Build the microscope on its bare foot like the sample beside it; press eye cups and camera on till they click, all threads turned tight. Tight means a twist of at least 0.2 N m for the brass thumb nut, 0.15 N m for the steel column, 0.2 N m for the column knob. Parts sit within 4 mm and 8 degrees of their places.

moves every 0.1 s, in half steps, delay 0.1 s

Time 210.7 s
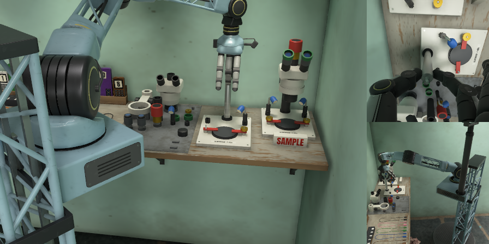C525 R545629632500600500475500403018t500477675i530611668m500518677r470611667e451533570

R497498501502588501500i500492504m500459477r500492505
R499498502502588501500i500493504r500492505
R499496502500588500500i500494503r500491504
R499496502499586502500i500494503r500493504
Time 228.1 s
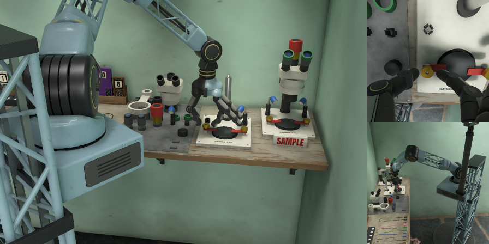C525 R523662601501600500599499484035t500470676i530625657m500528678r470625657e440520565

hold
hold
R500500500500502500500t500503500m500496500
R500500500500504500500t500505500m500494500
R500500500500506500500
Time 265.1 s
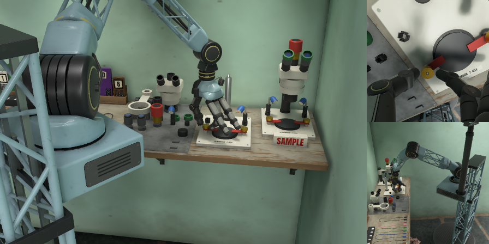C525 R522663601501600499583499445032t500471676i530622660m500527678r470622660e450512561

R500500500500426500500i500504496
R497500501500464500500
Ri500505496r500503497
hold
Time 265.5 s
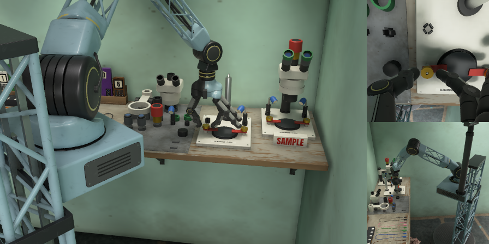C525 R522663601501600499599499484032t500471676i530622660m500527678r470622659e454510559

Ri500503497r500503497
hold
Rt500501500m500499500
R501500498t500505500m500496500
R501500498500504500500t500506500m500495500
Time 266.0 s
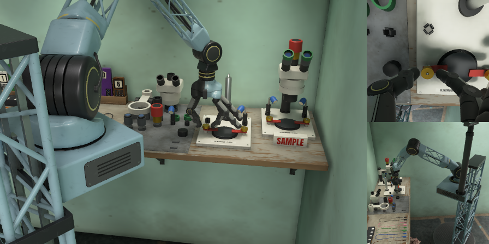C525 R522663601501600499599499484032t500471676i530625656m500527678r470621660e454510559

R501500498500506500500t500506500m500495500
R500498500500510500500t500501500m500495500
R500498500500536500500m500498500
R501500498500570500500t500505498i500498502m500495498r500503497
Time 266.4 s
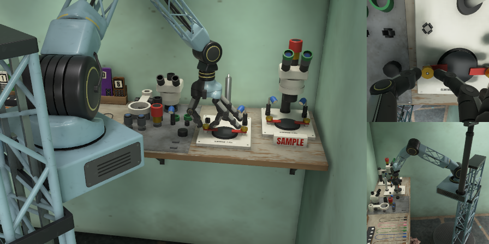C525 R522663601501600499598499478024t500475677i530625656m500522679r470621660e453510560

R500500500500592500500t500509497i500493506m500490496r500499500
R500500500500598500500t500512496i500493506m500485494r500495504
R501500498500598500500i500492506r500493505
R499500497501598498500i500492506r500495504
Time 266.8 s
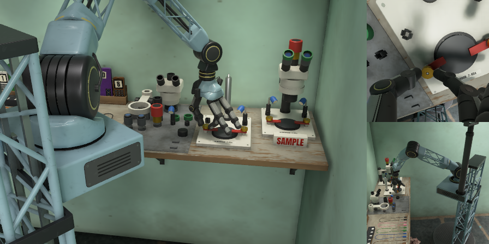C525 R522663601500600499566499425021t500476676i530619662m500521678r470615665e446516563

R499500497501598498500i500492506r500497502e450538520
R500500500501596498500i500492505r500499500
R500500500500594500500i500492505r500499501
R500498500500594500500i500492505r500496502
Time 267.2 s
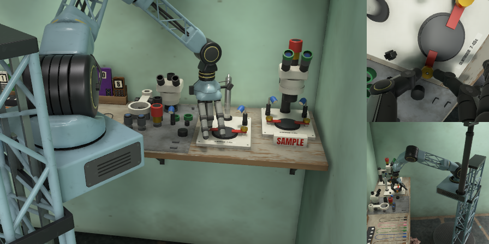C525 R522663601501600500504500400021t500476676i530609669m500520678r470608670e437522567

R500500500500592500500i500492505r500494503e468534512
R498500499500592500500i500492505r500496502
R498500499500594500500i500494503r500495503
R500498500500594500500r500494503
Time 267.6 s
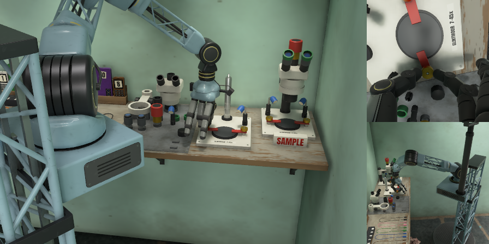C525 R522663601500600500450500413021t500476676i530601674m500520678r470603672e433527568

R500498500500590500500
R500500500500590500500i500497501r500497501
R500498500500590500500r500497501
R500500500500590500500
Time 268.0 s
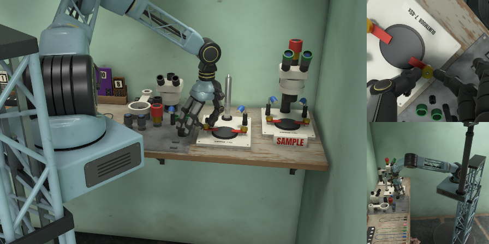C525 R522663601500600500405500469021t500476676i530596676m500521678r470597675e428534570

R500498500500570500500
R500498500500536500500
R500498500500510500500
hold
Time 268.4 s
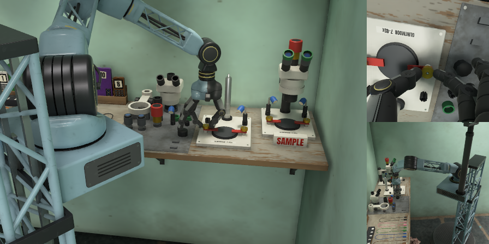C525 R522663601501600500400501508021t500476676i530595676m500520678r470596676e426536571

hold
R500500500500498500500t500508497m500489496r500499500
R500500500500492500500t500503499m500496499
R498498499500462500500t500499500m500501500r500501500e503494499
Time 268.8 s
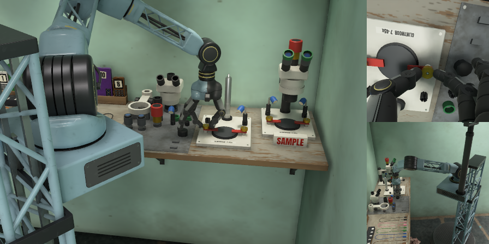C525 R522663601501600500400501507021t500476676i530595676m500521678r470595676e426536571

R499496497500432500500r500501500
R501498498500412500500t500499500m500501500
R501498498500410500500t500499500m500501500
R500500500500408500500t500497500m500503500
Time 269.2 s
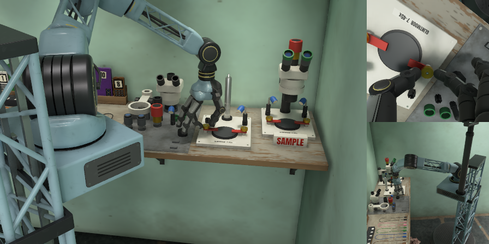C525 R522662601501600500408500461025t500474676i530595676m500522678r470596676e428533570

R500500500500410500500t500496500m500504500
R501498498500410500500m500503500
R503498499500408500500t500499500i500512494r500512494e520478492
R500500500500406500500i500517491r500517490
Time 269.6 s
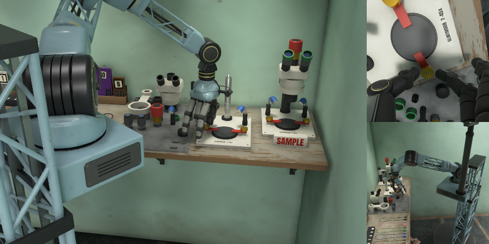C525 R522662601501600500456500410032t500471676i530597675m500526678r470598675e433526568

R500500500500406500500i500520488r500516490
R501500498499406502500i500516489r500515489
R503498499500406500500i500513490r500513490e545458482
R502500501500404500500
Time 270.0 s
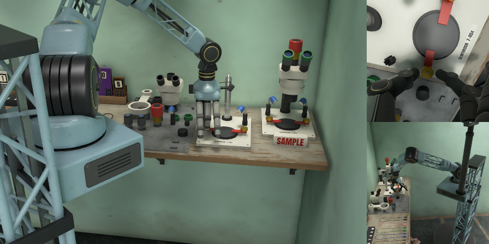C525 R522663601501600499521499402032t500471676i530620661m500526678r470619662e440520566

R502498501500402500500i500505496r500506496
R500500500499402502500
R500498500500402500500i500501499
R500500500500400500500
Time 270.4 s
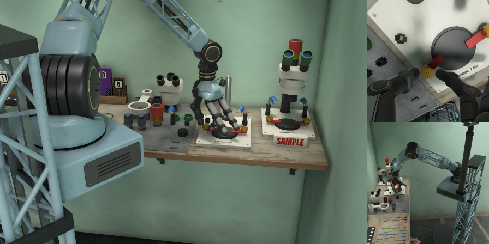C525 R522663601500600499578499438032t500471676i530624658m500526678r470624658e448514562

R500500500500400500500r500501499
R500502500499426502500i500502498
R500500500499464502500
R501500498500492500500
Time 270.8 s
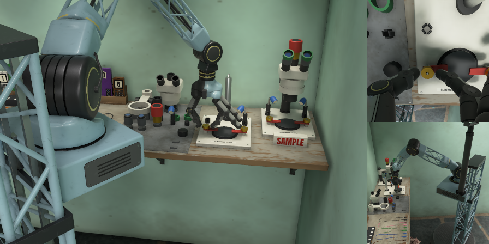C525 R523663601500600499599499483032t500471676i530623659m500526678r470623658e454510559

Ri500503497
R500500500
Rt500503500i500502498m500498500
R500500500500504500500t500506500m500495500
R503500499500506500500
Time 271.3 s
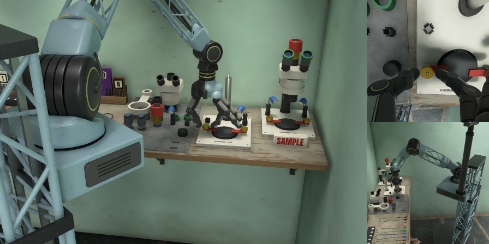C525 R522663601501600499599499484030t500472676i530622659m500525678r470623658e454510559

R503500499500508500500t500506500m500495500
R503500499500520500500t500500499m500499500
R501500498500552500500t500505498i500502498m500495498r500501499
R501500498500584500500t500509497i500499501m500490496r500497502
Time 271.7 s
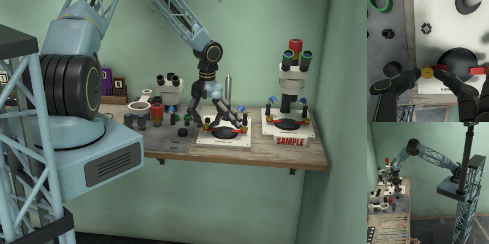C525 R523663601500600499596499473025t500474677i530622660m500522678r470623658e452511560

R500500500500598500500t500512496i500495504m500486495r500493506
R500500500500600500500i500492506r500491507
R501500498500598500500i500491506m500486495r500493505
R501500498501598498500i500492506r500494504e450538520
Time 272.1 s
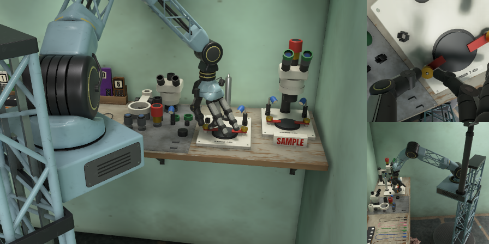C525 R523663601500600499559500419022t500475676i530615665m500521678r470614666e445516564

R501500498501596498500i500492505r500493504
R500500500500594500500i500492505r500493505
R500500500500594500500i500495503r500492505e465534515
R500500500498594499500i500495503r500495503
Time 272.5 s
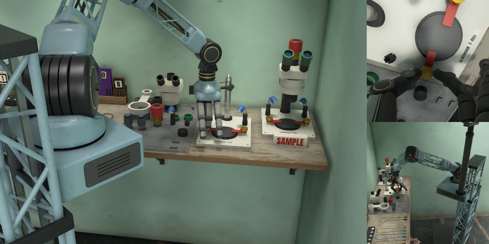C525 R522663601500600500496500400022t500475676i530605672m500521678r470607671e437523567

R498500499498594499500i500495502r500500499
R500500500500592500500i500497502r500499500
R500500500500592500500i500497501r500497501
R500500500500592500500i500497501r500495503
